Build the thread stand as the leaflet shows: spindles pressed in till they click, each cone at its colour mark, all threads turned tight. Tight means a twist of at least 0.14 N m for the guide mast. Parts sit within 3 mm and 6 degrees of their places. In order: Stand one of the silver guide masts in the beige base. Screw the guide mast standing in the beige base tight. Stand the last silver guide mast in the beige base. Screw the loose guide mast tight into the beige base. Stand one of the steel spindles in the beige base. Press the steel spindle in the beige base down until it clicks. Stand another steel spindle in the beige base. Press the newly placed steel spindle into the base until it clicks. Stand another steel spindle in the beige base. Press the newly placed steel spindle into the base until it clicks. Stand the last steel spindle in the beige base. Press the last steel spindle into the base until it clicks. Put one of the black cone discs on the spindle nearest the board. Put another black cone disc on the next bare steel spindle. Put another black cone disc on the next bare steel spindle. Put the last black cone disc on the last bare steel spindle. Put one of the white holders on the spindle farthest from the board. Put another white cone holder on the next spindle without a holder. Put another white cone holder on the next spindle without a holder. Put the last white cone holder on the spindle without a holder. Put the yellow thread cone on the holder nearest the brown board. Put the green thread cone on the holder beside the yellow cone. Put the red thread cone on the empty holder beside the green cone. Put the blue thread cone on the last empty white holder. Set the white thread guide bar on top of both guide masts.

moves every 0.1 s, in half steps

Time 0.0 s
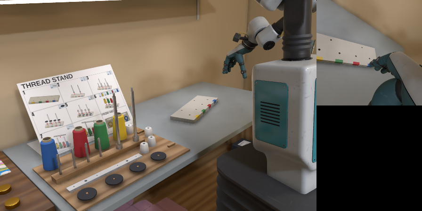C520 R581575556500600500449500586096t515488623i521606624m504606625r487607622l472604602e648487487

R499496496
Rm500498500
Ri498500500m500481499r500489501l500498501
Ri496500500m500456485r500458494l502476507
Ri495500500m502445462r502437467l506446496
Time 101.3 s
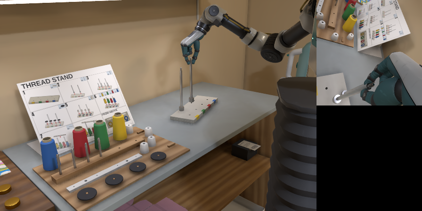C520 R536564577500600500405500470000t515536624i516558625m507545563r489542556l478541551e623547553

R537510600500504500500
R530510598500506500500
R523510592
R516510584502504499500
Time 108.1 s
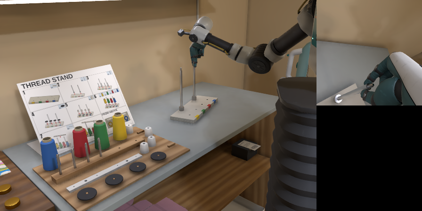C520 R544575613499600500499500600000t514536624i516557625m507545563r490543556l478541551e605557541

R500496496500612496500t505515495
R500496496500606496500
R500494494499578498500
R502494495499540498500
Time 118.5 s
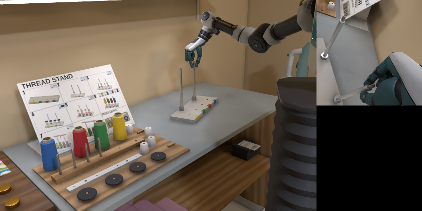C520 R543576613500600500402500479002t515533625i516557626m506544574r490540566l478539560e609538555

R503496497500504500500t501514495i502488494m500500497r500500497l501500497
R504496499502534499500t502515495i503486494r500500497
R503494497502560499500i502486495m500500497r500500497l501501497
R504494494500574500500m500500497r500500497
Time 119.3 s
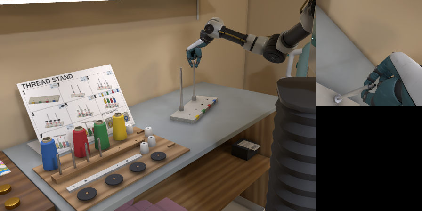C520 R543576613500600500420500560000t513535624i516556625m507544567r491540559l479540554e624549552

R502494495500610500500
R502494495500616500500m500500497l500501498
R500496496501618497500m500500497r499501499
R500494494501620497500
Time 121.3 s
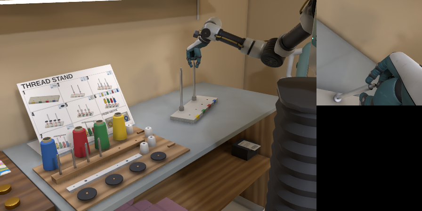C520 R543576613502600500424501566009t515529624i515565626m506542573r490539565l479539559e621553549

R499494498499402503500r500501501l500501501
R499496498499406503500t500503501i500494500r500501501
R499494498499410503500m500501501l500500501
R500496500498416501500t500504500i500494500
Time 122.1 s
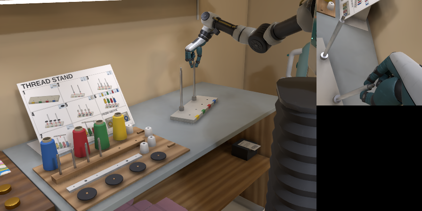C520 R543576613500600500402500479002t515533625i516557626m506544574r490540566l478539560e610538555

R502496495502502499500t502513495i502488495m500500497r500500497l501500497
R503494497500530500500t502516495i503485494
R503494497500558500500t502515495m500500497r500500497l501500497
R505494496500572500500i502486495m500500497r500500497l501500497
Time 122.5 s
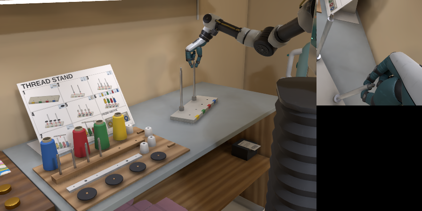C520 R543576613501600500400501503000t514535624i517556626m506544571r490540562l479539556e615542555

R504494494500580500500m500500497r500500497
R502494495500588500500t504514496m500500497r500500497l500500498
R500494496500594500500t505513496m500500497r500500497l500500498
R500494496501600502500
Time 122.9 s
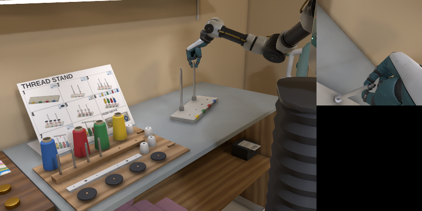C520 R543576613500600499419501558000t512535624i516556626m506544567r491540559l479539553e624549552

R502494495502608499500m500500497r500501498l500501498
R502494495502616499500
R500494496499620498500t506514495m500500497l500501499
R500494494499620498500m500501498r499501499l500501499
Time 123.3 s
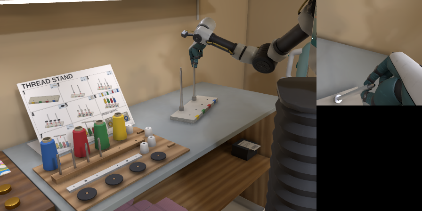C520 R544576613499600499483501598000t513535624i516556626m506544564r491541557l479540552e610557543

R500494494501620497500
R500494494501612497500
R500494494501602497500t506514496r500502499l500501500
R499494492499570498500
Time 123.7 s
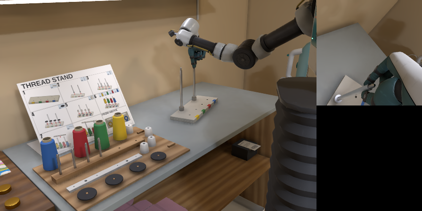C520 R544576613499600500552500585001t513535624i516556626m506545563r490542556l478541551e588551536

R499494492499534498500
R500494494
hold
Rt507514495
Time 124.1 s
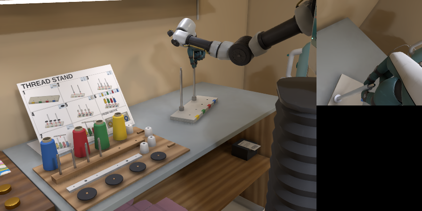C520 R544576613500600500559500581000t513535624i516556626m506545563r490543556l478542551e584547535

Rt504508498i501491497
R499494496500496500500t500501500i500498500
R500494496500494500500t500498500i500502500
R500494496500492500500t500496500i500503500
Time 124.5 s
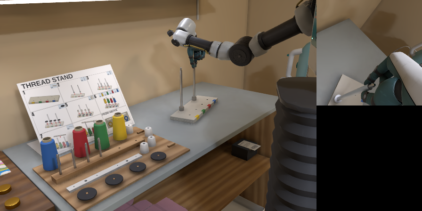C520 R544576613500600501557500582003t513534624i516559626m506545563r490543556l478542551e584547535

R502496495498478501500t500493500i499507499m500500502r500499501l500499501
R501496497498446501500t501496500i499507499m500501504r500499502l500498504
R504496499500416500500i499505499m500500505r500498506l500499503
R504496499500398500500t502500500i500501500m500498507r500499504l501499505
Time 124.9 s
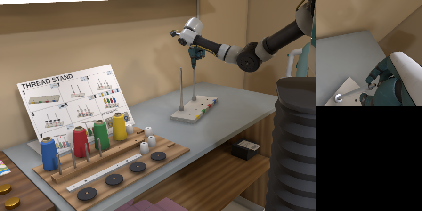C520 R543576613500600500529500596012t514529624i515565625m506546567r490542559l478540554e593554537

R504496499500390500500i500499500
R501496497500386500500m500499504r500498503l501499504
R499496498500384500500m500500502r500498503l500500502
R499496496498388501500m500500502r500499503l500500502
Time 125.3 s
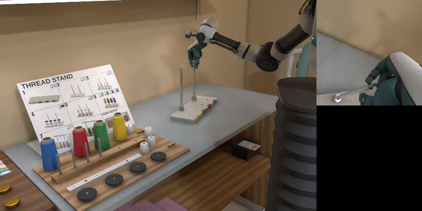C520 R544576613501600500447500585010t515529624i515565625m506543573r490539564l479539559e614556545

R499494498499390503500
R501494497499396503500r500501501
R502494499499402503500r500501501
R499496498499410503500t500505500i500495500
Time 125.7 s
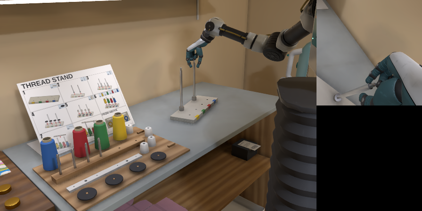C520 R544576613501600500405501532010t515529624i515565625m506543574r490540565l479539560e624547553

R499496498499414503500r500500501
R499496498498416501500t500505500i501494500
R499494496498434501500t500504500i501494500
R498494494500462500500t500504500i500498500
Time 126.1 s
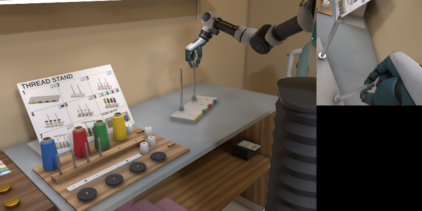C520 R543576613500600499401500486002t515534625i516559626m506543574r490540566l479539560e611539555

R502496495502484499500t500501499i500498499
R504496494502492499500t501508497i501493497m500500499r500500499l500500499
R505496496500512500500t501513496i502488496m500500497r500500497l501500497
R503496497500542500500t501514495i502486495
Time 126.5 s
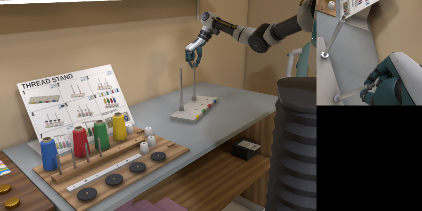C520 R543576613500600500402500480001t515535624i516557625m507543573r490540565l479539558e609538555

R503496497500566500500m500500497r500500497l501501497
R502494495501578502500m500500497r500500497l501500498
R502494495501584502500t503511497i502489496m500500497r500500497l500500498
R502494495500590500500t504510497i502490496m500500497r500500497l500500498
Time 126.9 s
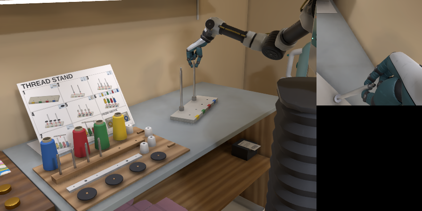C520 R543576613500600500407500536000t513535624i516557625m507544569r491540561l479540555e623546554

R501496497500596500500t504512497i502488496m500500497r500500497l500500498
R500496496500604500500t504513496i502486495m500500497l500501498
R502494495500610500500i502487495m500500497r500501498l500501498
R502496495500616500500t505514495m500500497
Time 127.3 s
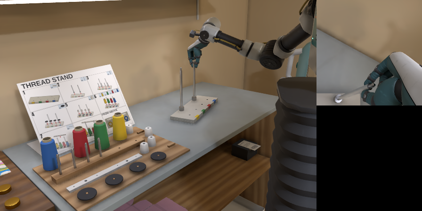C520 R544576613499600499452500588000t513536624i516557625m507544565r491540558l479541552e619555547

R502496495501620497500m500501498l500501499
R500496496501622497500r499501499l500501499
R500494494499618498500
R500494494499608498500
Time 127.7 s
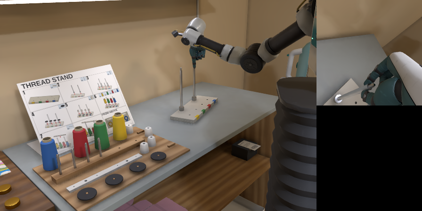C520 R544576613499600500529501596000t514535624i516557625m507545563r490541557l478542551e596555538

R500494494499592498500t503509497i501492497r500501500
R500494494501552497500t501502500i500498500r501500500
R500494496499516498500t501498500i500501500
R502494495499496498500t501496500i500503500r500499500
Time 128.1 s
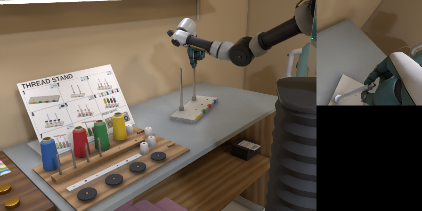C520 R543576613500600500557500582003t513534624i516559626m507545563r491541557l478542551e585547535

R502496495499482498500t501495500i500504499
R503496497499452498500t500497500
R502496499500420500500
R504496499498398501500i499502500m500500502r500499502l500498504
